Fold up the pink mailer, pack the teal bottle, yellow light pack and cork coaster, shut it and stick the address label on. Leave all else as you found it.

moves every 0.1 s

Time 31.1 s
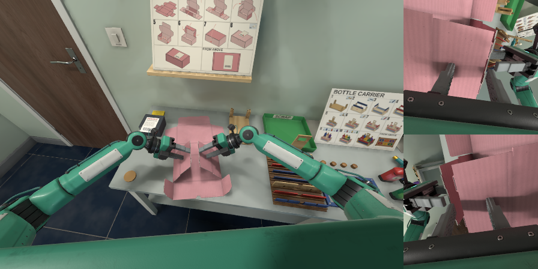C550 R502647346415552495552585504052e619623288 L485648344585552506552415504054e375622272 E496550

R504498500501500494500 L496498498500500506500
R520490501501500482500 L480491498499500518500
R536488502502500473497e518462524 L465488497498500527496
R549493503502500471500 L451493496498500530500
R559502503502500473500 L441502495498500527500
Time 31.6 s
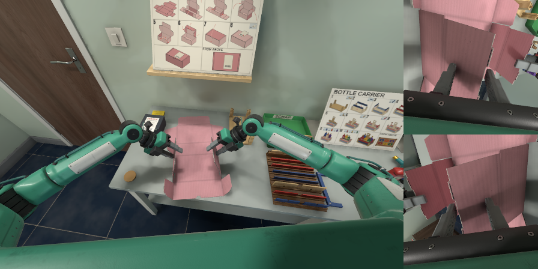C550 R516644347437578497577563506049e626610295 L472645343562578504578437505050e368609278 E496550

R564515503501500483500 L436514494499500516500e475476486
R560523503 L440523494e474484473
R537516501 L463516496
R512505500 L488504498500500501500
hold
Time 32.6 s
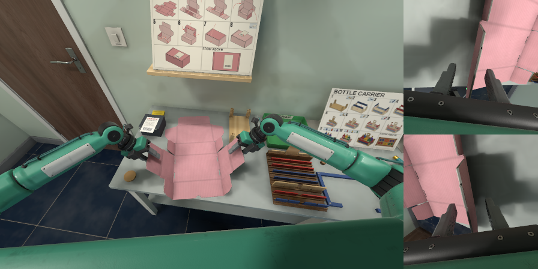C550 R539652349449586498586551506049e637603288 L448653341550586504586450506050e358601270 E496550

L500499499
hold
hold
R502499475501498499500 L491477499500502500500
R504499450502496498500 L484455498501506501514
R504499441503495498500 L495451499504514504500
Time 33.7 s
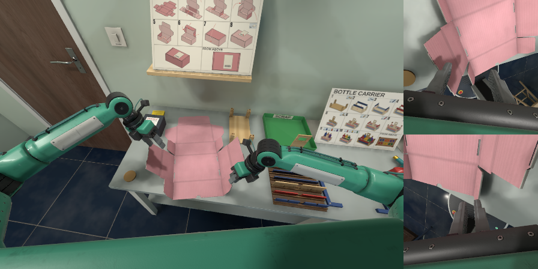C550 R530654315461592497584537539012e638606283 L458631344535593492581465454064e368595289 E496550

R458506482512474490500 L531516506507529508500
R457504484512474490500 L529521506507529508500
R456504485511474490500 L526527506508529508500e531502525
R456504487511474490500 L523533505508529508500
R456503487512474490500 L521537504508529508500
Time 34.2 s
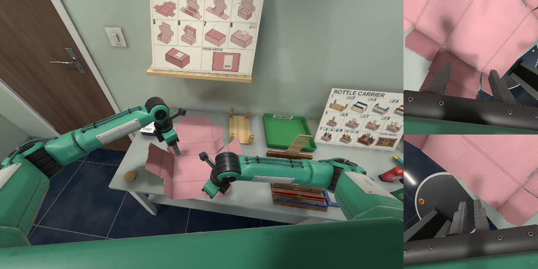C550 R507658306480598504558509581012e609617303 L473646348515598491546485413064e386598304 E496550

R455503487512474490500 L520539503507528508500
R455507487512475490500 L518539503506524507500
R453511487512475490500 L516539502506520506500
R453516488511476491500e434497516 L511538500504512503500
R453521489510478492500 L507535498
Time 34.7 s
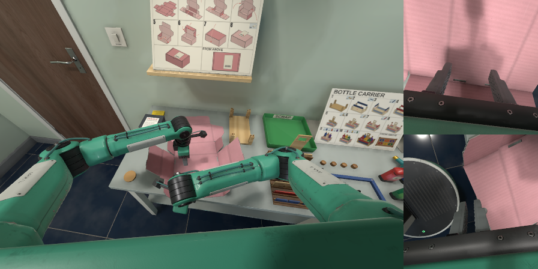C550 R481664300494598520512481597012e572619316 L483668350501600498508498400064e399604309 E496550

R458524492508483494500 L503521498
R466522495505490496500 L501505499
R482512498502496499500
R495503499
hold
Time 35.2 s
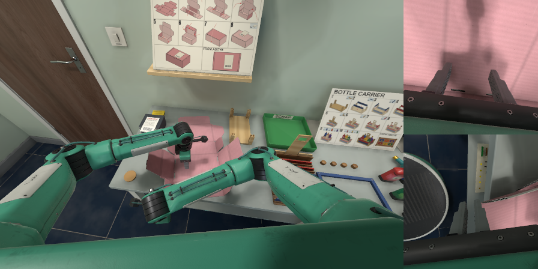C550 R467673298497596528493472596012e554619316 L484673349501600499507499400064e401606308 E496550

hold
hold
hold
R501500500
hold
R501500500
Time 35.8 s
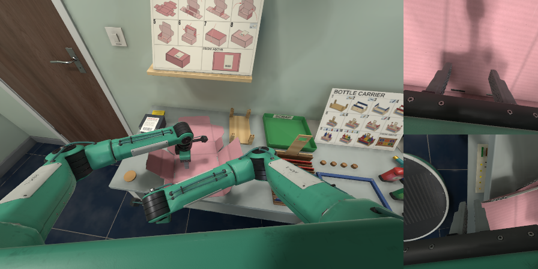C550 R467673298497596528493472596012e554619316 L484673349501600499508499400064e401606308 E496550

hold
hold
L501507499
R501499501 L501515499501501501500
R500498507 L500517499
R499496512500500499508 L500513500e503502499
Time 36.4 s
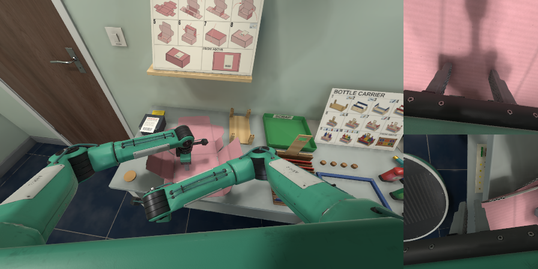C550 R467673300497596528493472596012e555619316 L484678349500600500507500400063e402608307 E496550

R499494510503500500500 L500509499
R500492507508500501510 L500509499
R501491508511500501500
R500491509513500501509
R500490511515500501500
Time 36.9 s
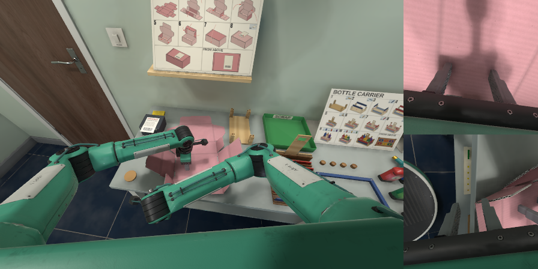C550 R466669304496591541493459591037e553616319 L484679350501600500507500400063e402608308 E496550

R500490513516500501505
R499491516517500501500
R499493518517500501503
R499494519515500501500e493490506
R500495519512500501500e495490506
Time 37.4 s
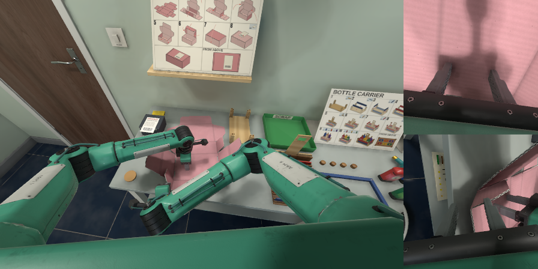C550 R466665312495575566494434575044e548612321 L484679351500600500507500400063e402608309 E496550

R502496518509500501500
R503499517506500501500
R504501517
R505502517
R506504516
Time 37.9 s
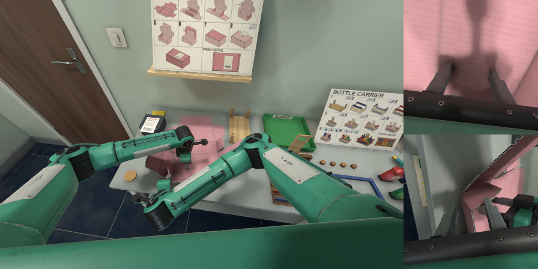C550 R466663321493568573495426568045e550609324 L484679351501600500507500400063e402608309 E496550

R505506515
R505508513
R505510511
R504512509
R503513507
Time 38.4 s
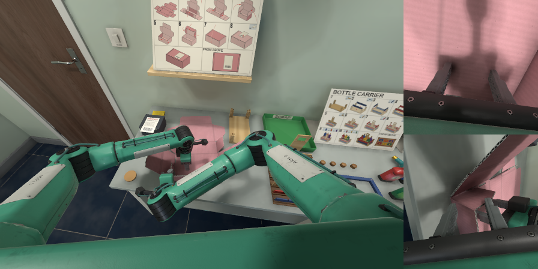C550 R467663327493566575495425566047e552608325 L484679351500600500507500400063e402608309 E496550

R503512503497501499509
hold
hold
hold
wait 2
L499495506497500500500
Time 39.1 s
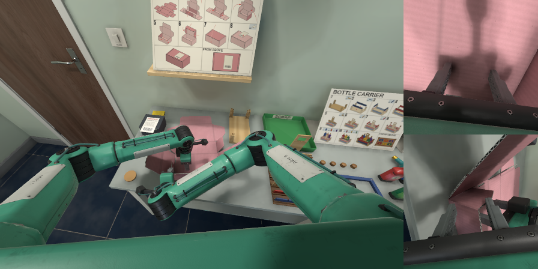C550 R467664328494565575496424565049e552608325 L484679351500600499506499400063e402608309 E496550

L497482515495500500540
L495478528495501499500
L492484535495501499500
L487490537495501500500
L481493533496501500500
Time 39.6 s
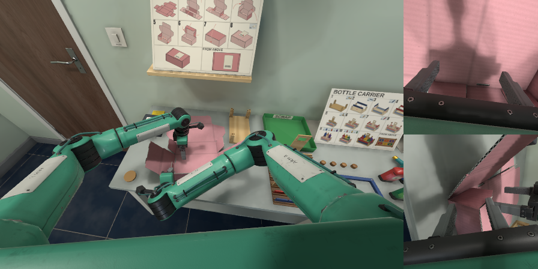C550 R467664328494566575496425566049e552608324 L478671367501599489505489401103e406602313 E496550

L474495524496501499500
L469498513496501500500
L468499503497500500500
L471499496497500500500e482495495
L483500496
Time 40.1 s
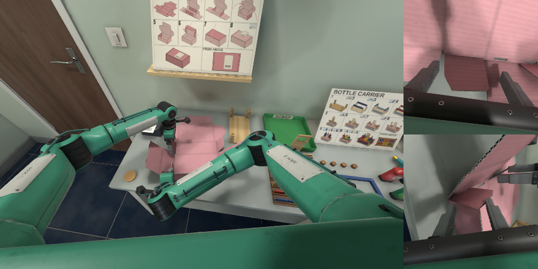C550 R467664328494566575496425566049e552607324 L462670371502598483504483402103e401599313 E496550

L495499499
hold
R503509497
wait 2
L501501499
L501501500
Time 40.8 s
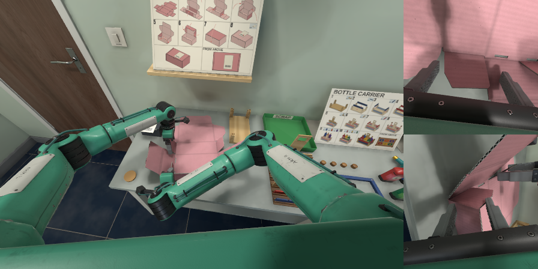C550 R467664328494566575496425566049e552607324 L462670371501598482504482402103e400598312 E496550

hold
hold
hold
L500499491
L500498485500500499497
L500495488
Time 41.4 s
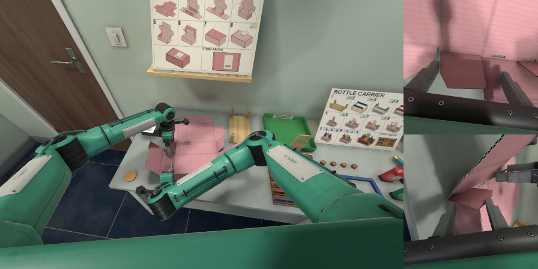C550 R467664327494566575496425566049e552608324 L462670368502599483504483401101e397599311 E496550

L500491492499501500493
L501490493499501500500
L501490491500500500493
L501490490500500500500
L502491488500500500492
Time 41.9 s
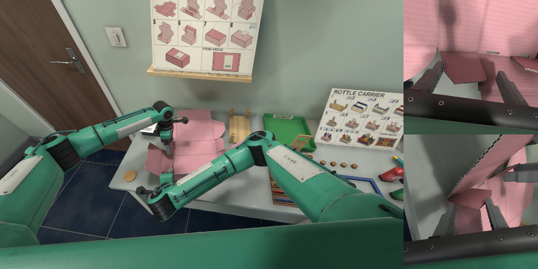C550 R467664327494566575496425566049e552608324 L462664366502599487503486401090e393597310 E496550

L502492485500500500500
L501493483500501500494
L502495481499501500500
L503497480499500500497
L504499479499500500500
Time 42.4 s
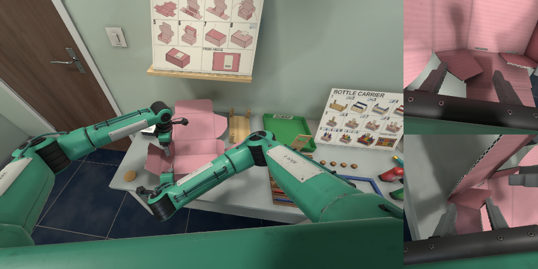C550 R467664327494566575496425566049e552608324 L463658359502600491503491400077e388596307 E496550

L505501478499500500496
L506504479499500500500
L507506481499500500497
L507508484499501500500
L507509486499501500500
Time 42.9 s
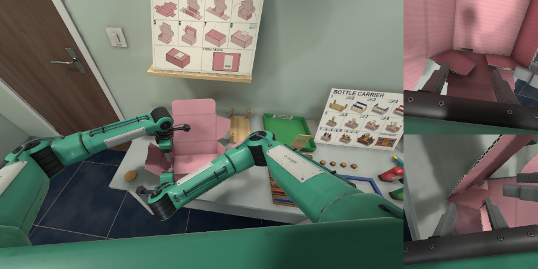C550 R467664328494566575496425566049e552608324 L465657351501600496504496400071e385597305 E496550

L506510486499500500500
L504511487500500500486
L502511490502501500500
L502509494503501500500e497501497
L502508496501500499500
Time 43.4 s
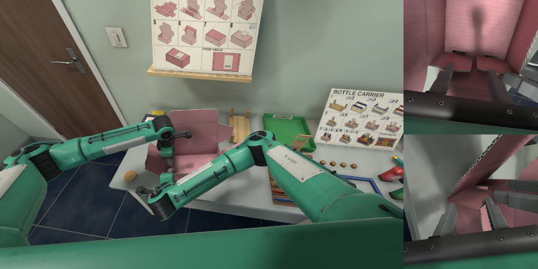C550 R467664328494566575496425566049e552608324 L467659346501600502503502400057e384598303 E496550

L501508498
hold
L500507500
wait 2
R505499489495501500500e503499501
R509490480493503502490
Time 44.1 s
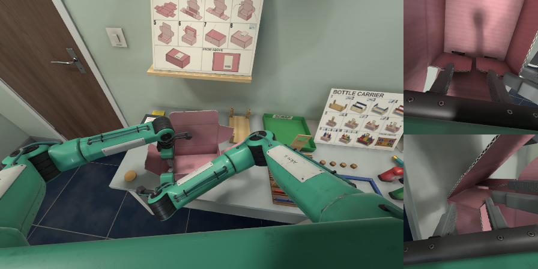C550 R468664326494568574496426567047e552607325 L467660345501600502504502400057e383598303 E496550

R517488480489508508460
R525490483485512514460
R532494484482515516500
R532494488481517517500
R531494488481517518500e554511485 L500508500
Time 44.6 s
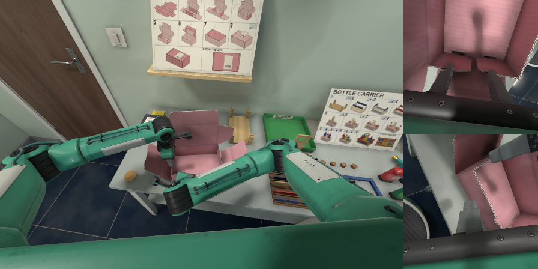C550 R481658317490584553530452582000e573614320 L467660345501600502503502400057e383598303 E496550

R531494488482516518500e556508483
R532497490481517518500
R532500494481517517500
R533501497482516517500
R533503498481516518500
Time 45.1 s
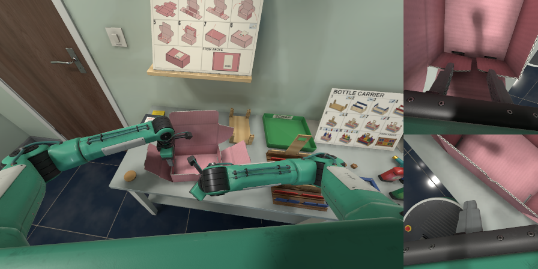C550 R499656312472592527565498576000e606617306 L467659345501600502503502400057e383598303 E496550

R533503499481516518500
R533503501482517518500e558481462
R533503501482517518500
R533503500481516518500
R533502501481515517500
